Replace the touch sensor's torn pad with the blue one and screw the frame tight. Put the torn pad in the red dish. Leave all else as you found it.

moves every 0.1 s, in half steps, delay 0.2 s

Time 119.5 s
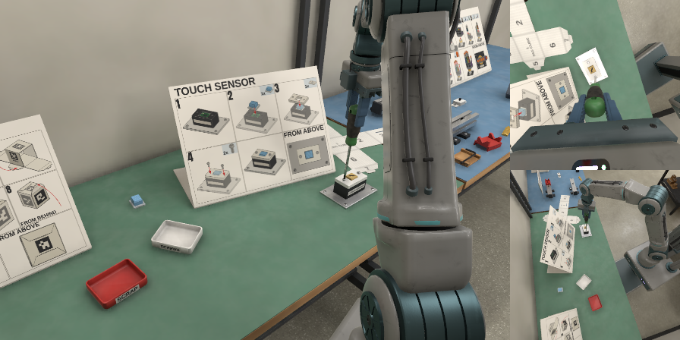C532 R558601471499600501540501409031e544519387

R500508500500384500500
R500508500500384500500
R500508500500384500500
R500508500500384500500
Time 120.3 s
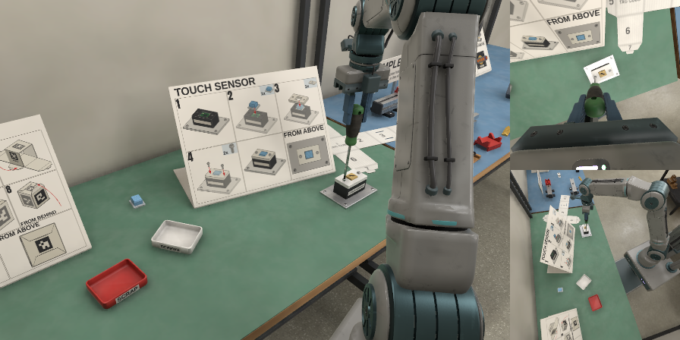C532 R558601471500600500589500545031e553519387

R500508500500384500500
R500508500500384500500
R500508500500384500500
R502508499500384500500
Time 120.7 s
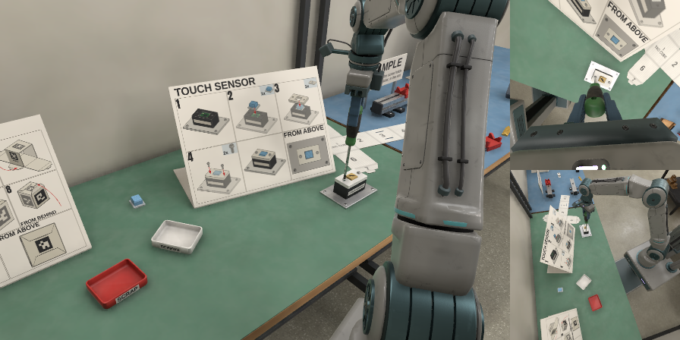C532 R558601471501600500529500596031e558519386

R502508499498384501500
R502508499500386500500
R500508500500388500500
R500508500500394500500
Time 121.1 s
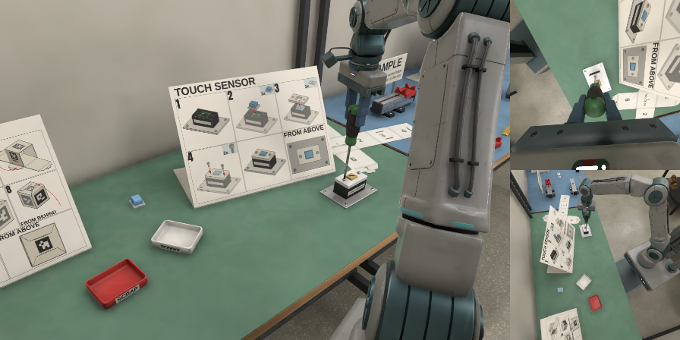C532 R558601471501600500443500582031e563520386

R501508502498418501500
R500508500498446501500
R500508500500472500500
hold
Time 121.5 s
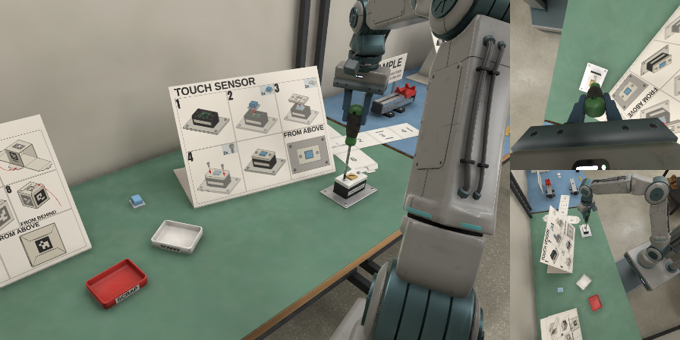C532 R558601471501600501408500540031e566520386

hold
hold
R500496500500506500500
R500484500500516500500
R503482501499534498500
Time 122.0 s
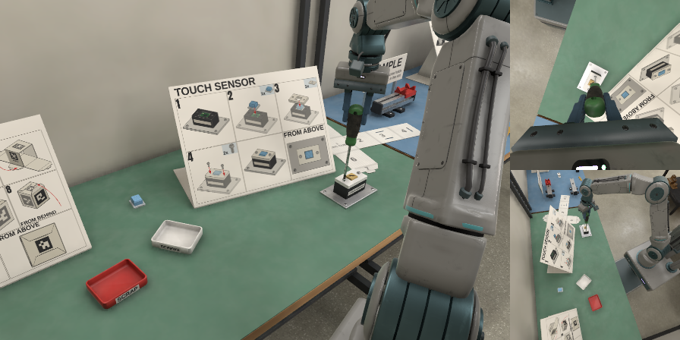C532 R558601471501600501405500532031e567520386

R504490502499554498500
R506500506500580500500
R509500506500600500500
R510498505500612500500e488502507
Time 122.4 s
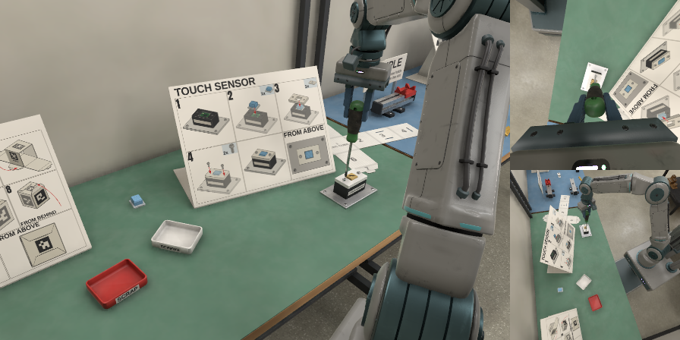C532 R559599471501600500415501553031e565520386

R509498506500614500500
R510500505500614500500
R508500505499614498500
R508500505497614499500
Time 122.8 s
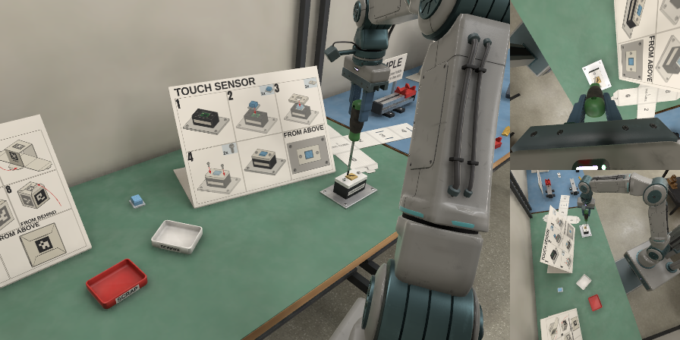C532 R561599473501600500474500597031e562520387

R509500506498614501500
R510498505500614500500
R510498505500614500500
R510498505499612498500
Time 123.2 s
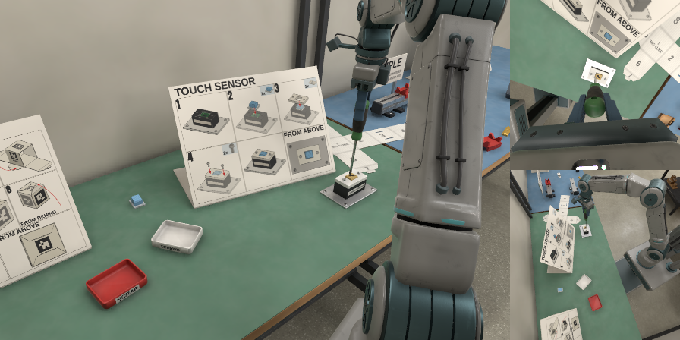C532 R562599474500600499552501586031e558521389

R510500505499612498500
R509500506500614500500
R509500506500614500500
R510500505500614500500
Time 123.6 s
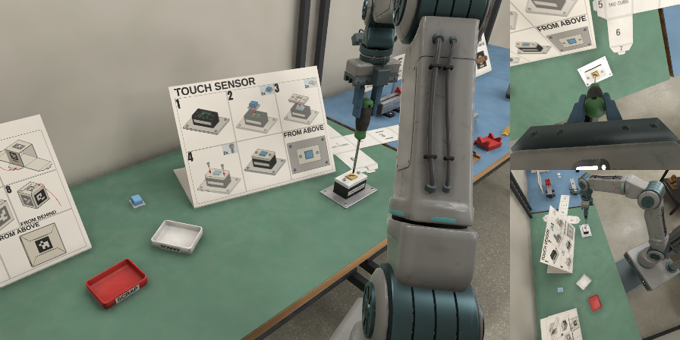C532 R564599475500600499597500523031e554521390

R509500506500614500500
R509498506500614500500e488504507
R509498506498614501500e488506507
R510500505498614501500e486506508
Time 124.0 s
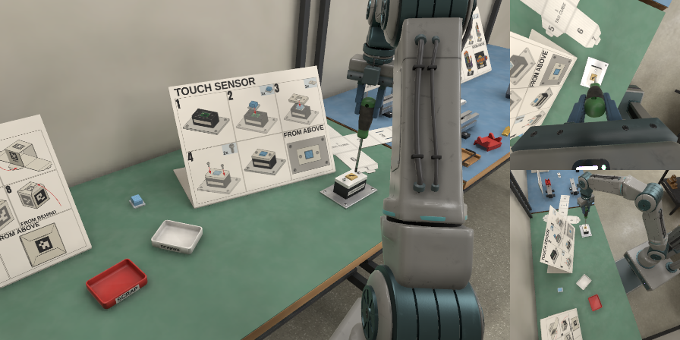C532 R566599476499600500584501445031e551522391

R510500505499614498500e482506509
R510498505499614498500
R509498506500614500500
R509500506500610500500
